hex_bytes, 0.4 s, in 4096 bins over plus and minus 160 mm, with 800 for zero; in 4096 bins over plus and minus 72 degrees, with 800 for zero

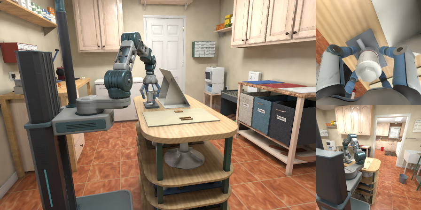R -59 278 1373, 0 100 -1, 47 -1 -88, 88, tips 0 -54 157, 53 0 157, 0 53 157, -54 0 157. Base. Camera 356, -1 25 97, 100 2 0

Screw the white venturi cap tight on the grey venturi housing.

8008006CE8008008006FE800800800800800800800800800800800800800800800
